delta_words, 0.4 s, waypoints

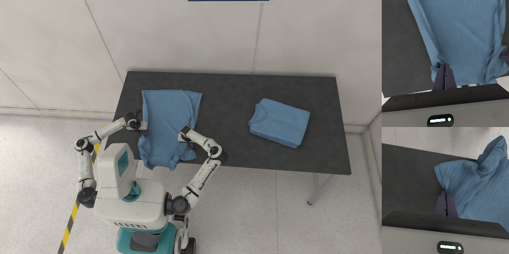R -160 1738 887, 2 99 14, -99 0 11, 4. L -452 1645 936, 12 98 13, 99 -11 -12, 4. Base. Camera 2553, -8 86 51, 100 9 0

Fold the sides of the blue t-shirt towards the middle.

R right 1 down 3 near 1 tipaway 0 open 1 L right 53 down 16 near 3 tipright 2 close 1 B500500500
